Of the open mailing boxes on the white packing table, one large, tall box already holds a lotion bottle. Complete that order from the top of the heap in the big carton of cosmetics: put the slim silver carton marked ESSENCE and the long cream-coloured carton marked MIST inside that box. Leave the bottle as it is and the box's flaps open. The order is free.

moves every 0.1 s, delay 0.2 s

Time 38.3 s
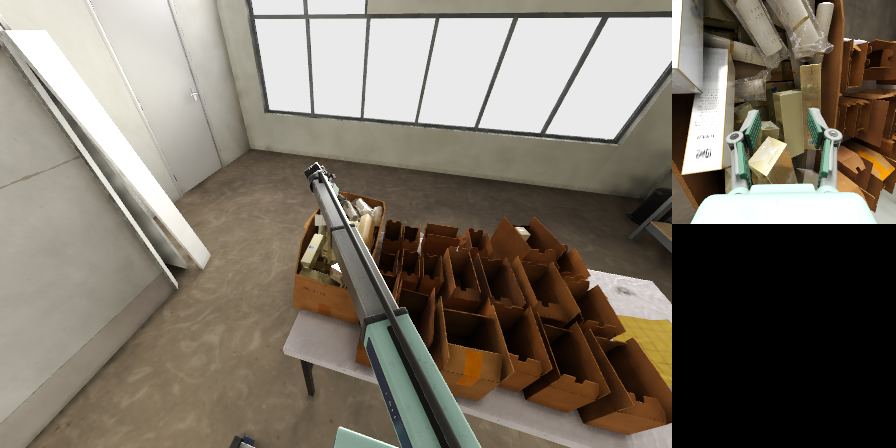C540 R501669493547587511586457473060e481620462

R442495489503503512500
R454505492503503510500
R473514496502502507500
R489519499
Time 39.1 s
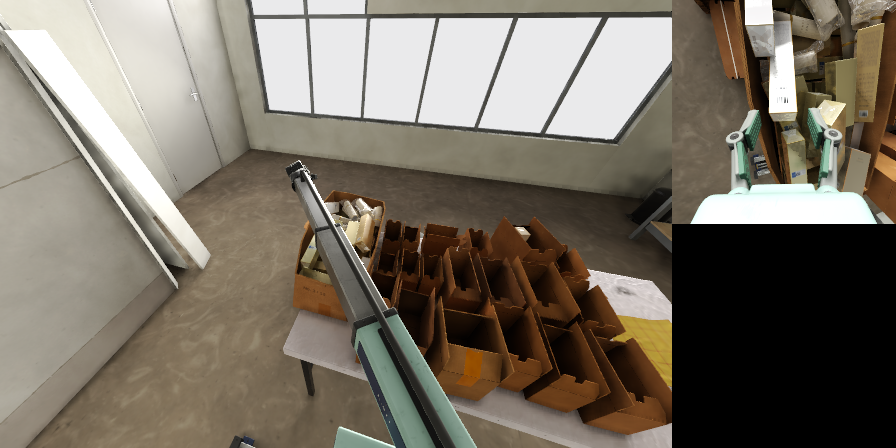C540 R478671489532594514591474467060e468619457

hold
hold
R503511501
R505522502501500499500
R507528503
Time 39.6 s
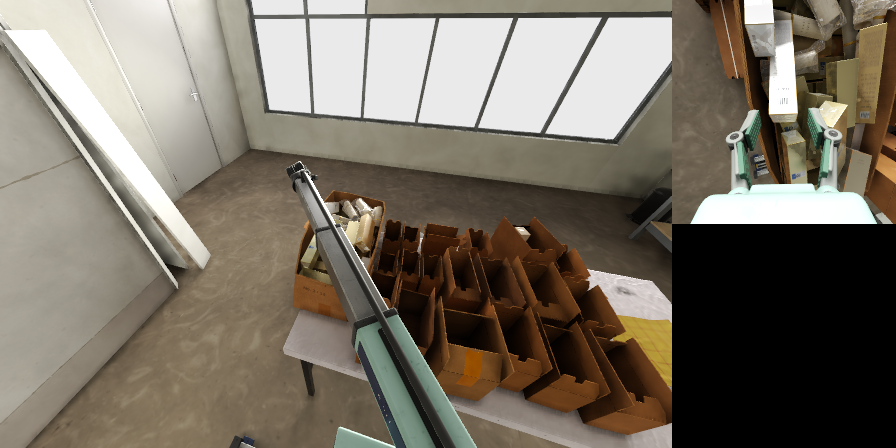C540 R478672489532594514591474467060e469619457

R508527504
R508523504
R507521503
R505515502
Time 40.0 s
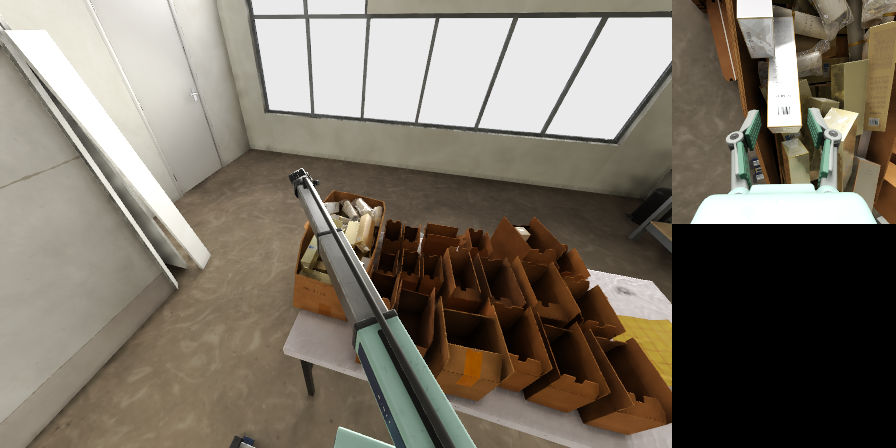C540 R480681490532593515591474467060e470628458

hold
hold
hold
hold
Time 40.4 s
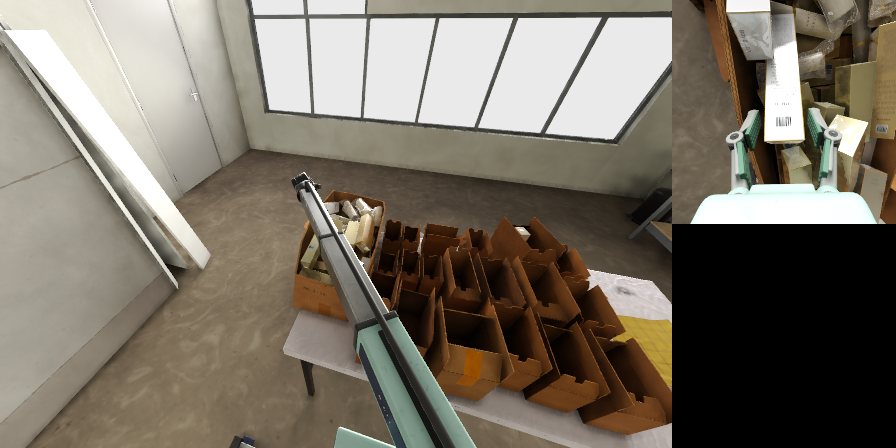C540 R482685490532593515591474467060e472631458

R500500500500500500476
hold
hold
hold
hold
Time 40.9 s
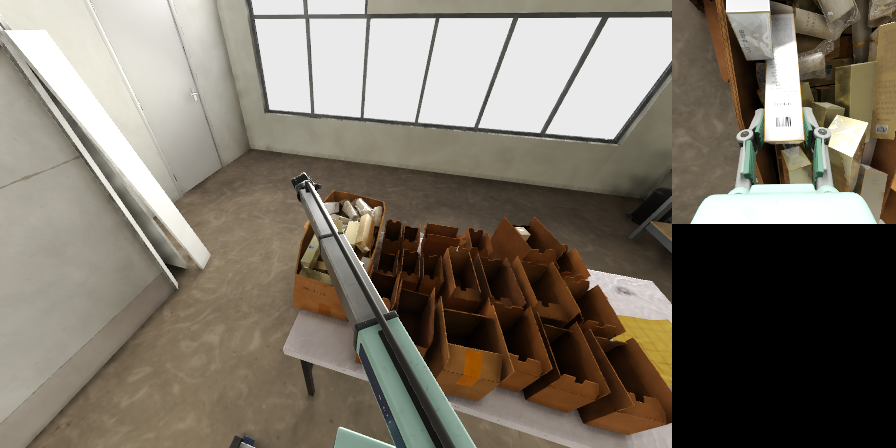C540 R482685490532593515591474467043e472631458

R500500500500500500492
hold
hold
R499500501500501500500
R497500501500502500500
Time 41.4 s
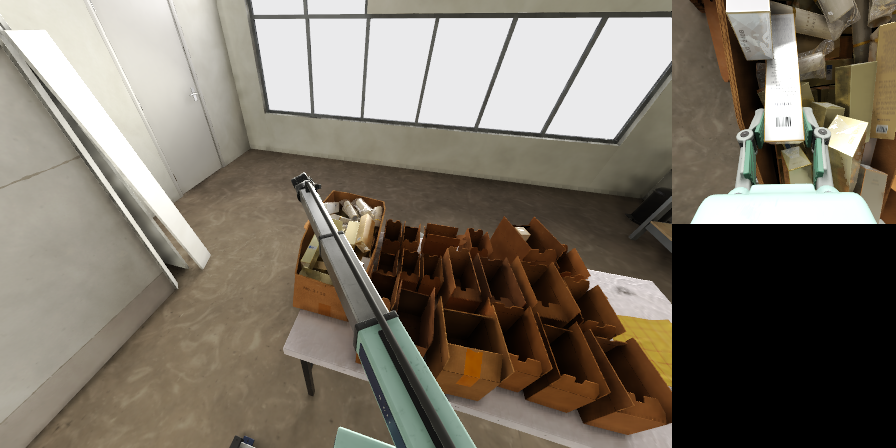C540 R482685490532593515591474467043e472631458

R496500502500503500500
R496499502500504500500
R496499502500504500500
R497499502500504500500
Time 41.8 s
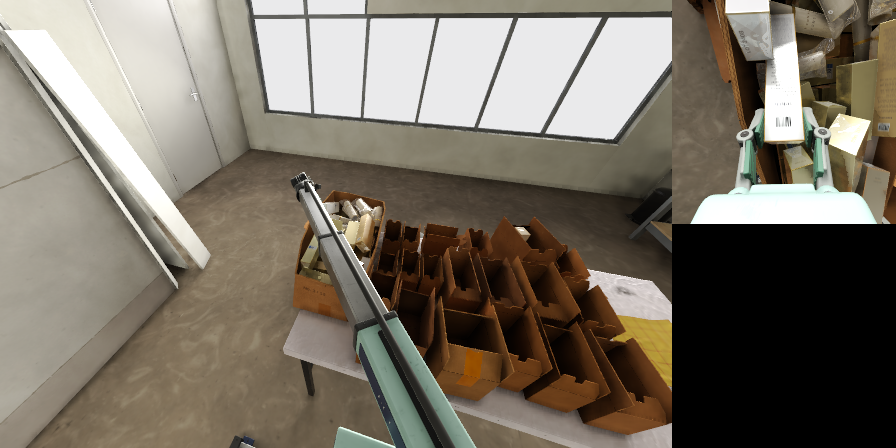C540 R481685491533593514590473465043e471631459

hold
R499499501
hold
hold
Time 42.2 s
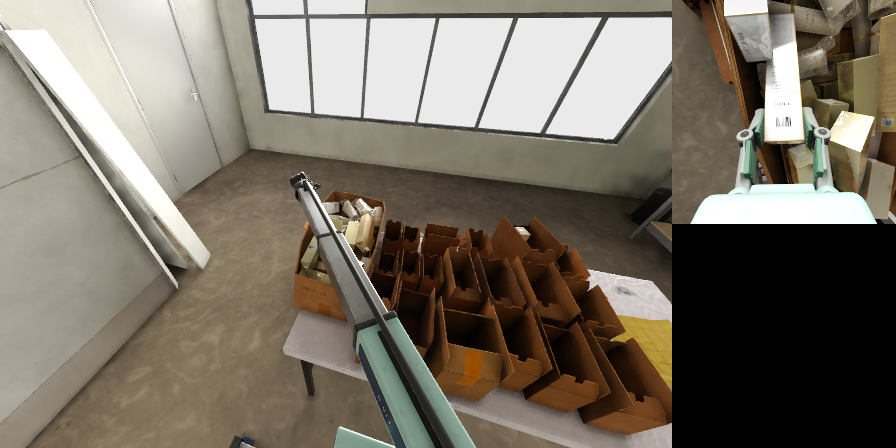C540 R480685491533593512588474461043e469631461

hold
R500499500500500500516
hold
hold
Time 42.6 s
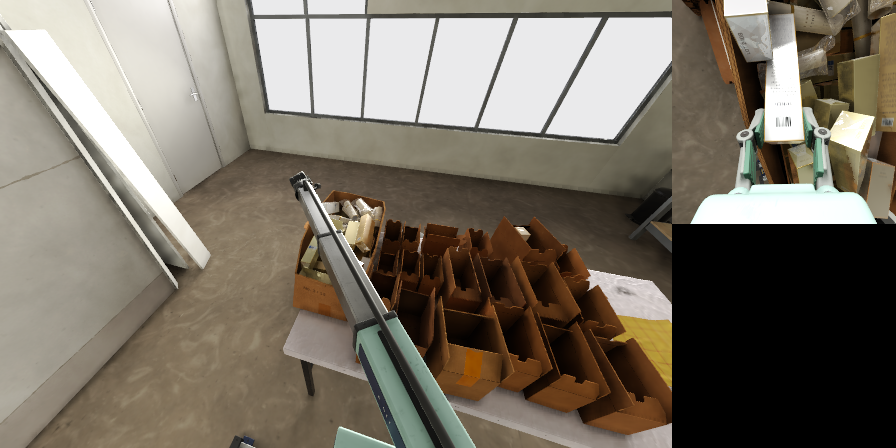C540 R480685491533593512588474461043e469631461

hold
hold
hold
hold
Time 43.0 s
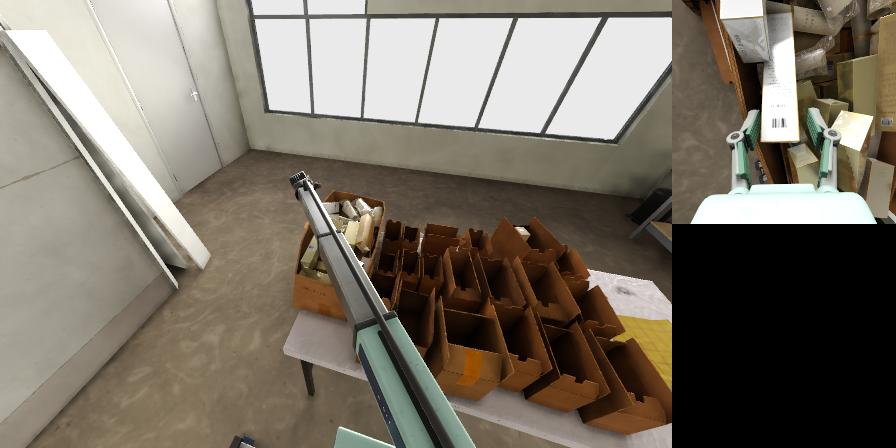C540 R480684492533593512588474461059e469631461

hold
R495487498
R491473497500498500500
R489465498498490498500
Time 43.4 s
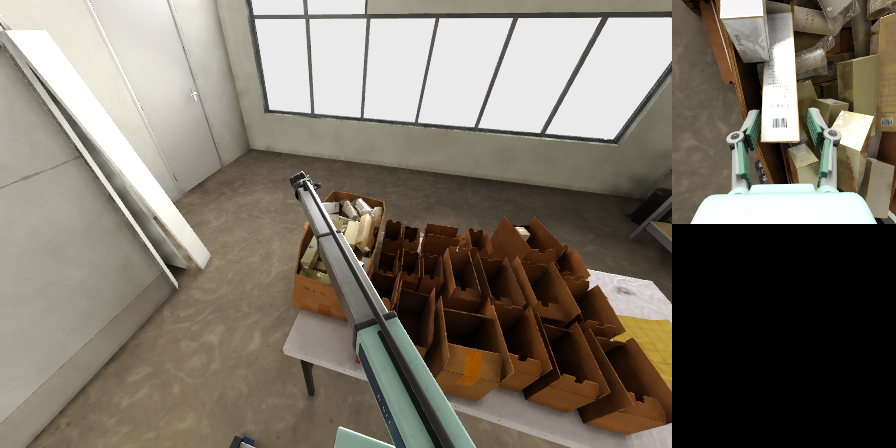C540 R480684491533593512588474461060e469630461

R491467500496480496500
R495478505493467493500
R498486509491457491500
R500492510489451489500
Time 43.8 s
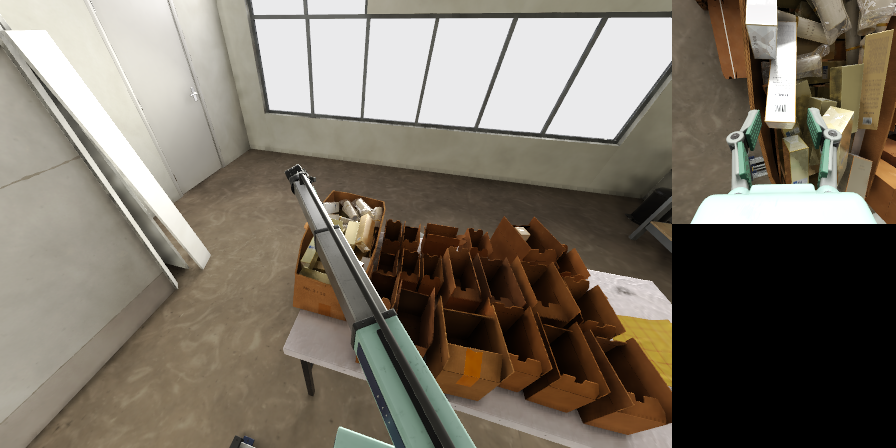C540 R476673491534593515593469480059e466621459

R500495511489449488500
R500496511489449486500
R500496511489449485500
R501496511488449483500
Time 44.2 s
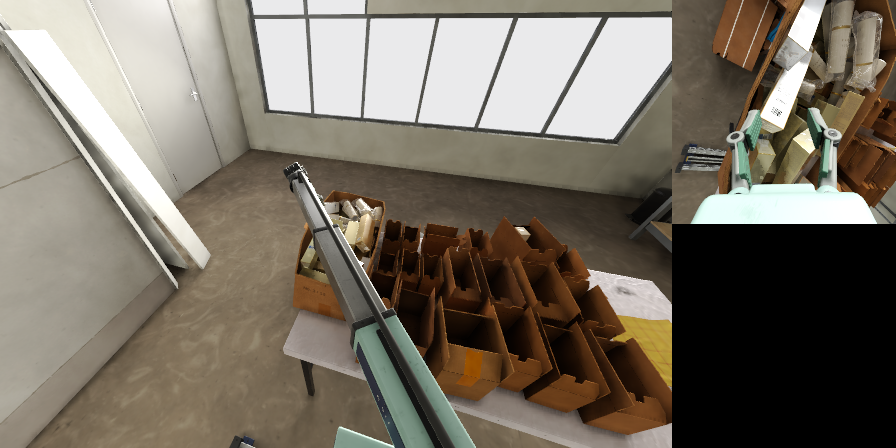C540 R476671495535591524583458537059e465620458

R501496512488450483500
R501496511488450481500
R501496511488451480500
R500496511488451479500
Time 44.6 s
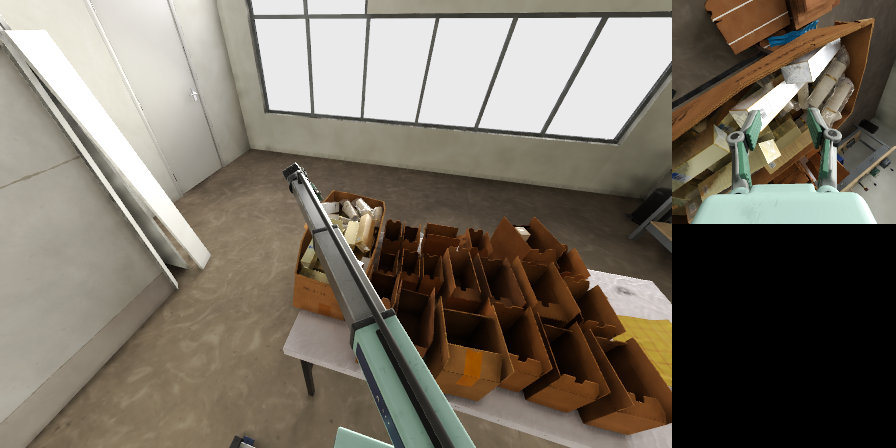C540 R477670498536588531546454576059e465620457

R500495511488451478500
R500495511488452477500
R501495511488452476500
R501496511487453475500
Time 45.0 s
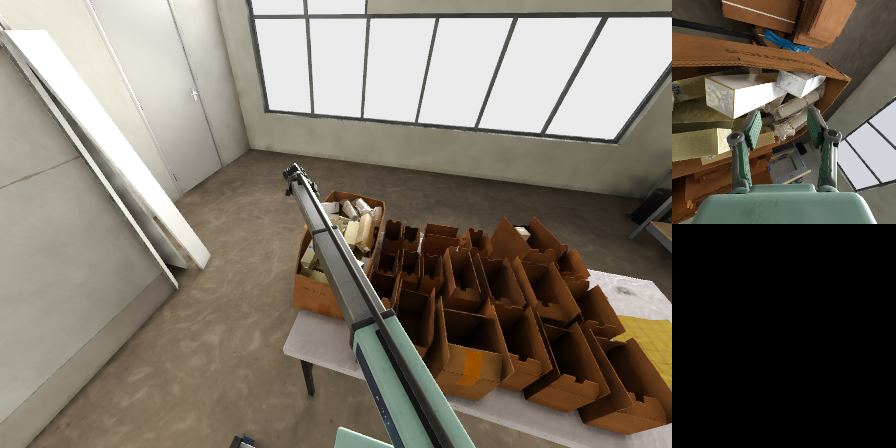C540 R477668502536584541479465591059e465621456

R501496511487454474500
R500496511488456474500
R500496511489459474500
R501500511491464477500
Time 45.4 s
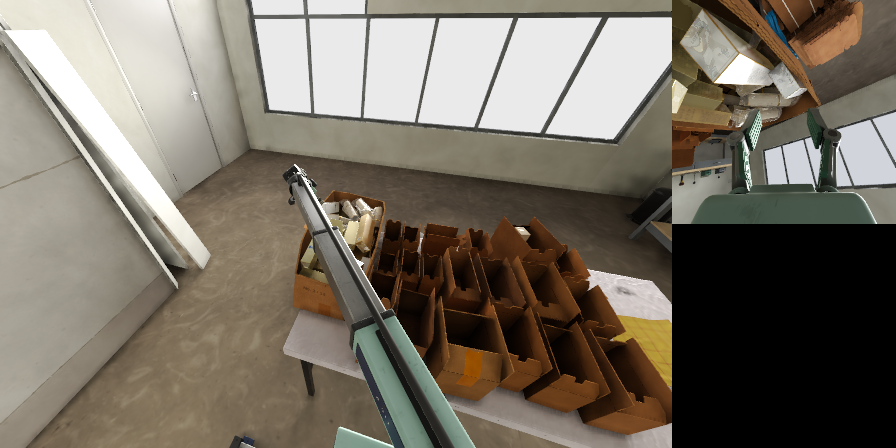C540 R477667506537580548428491569059e465622455

R504505512492471481500
R506512512495481487500
R507516512
R505514509
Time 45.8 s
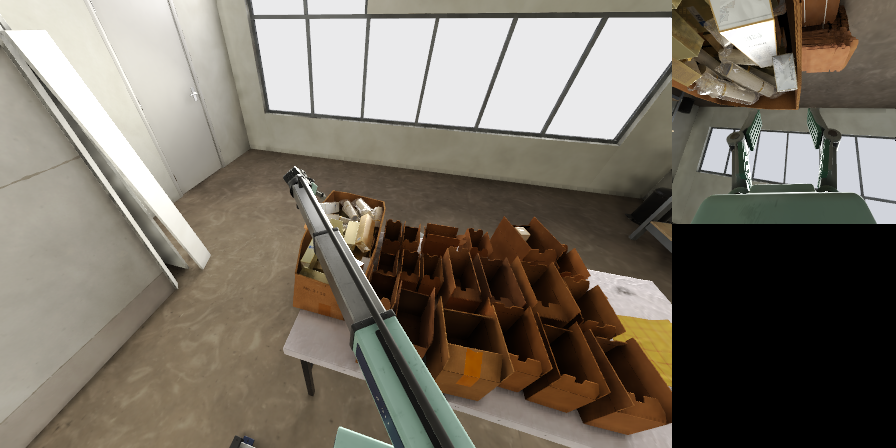C540 R478668510536576554409516539059e466625456

R504509506
R502504502500499500500
hold
R500500500
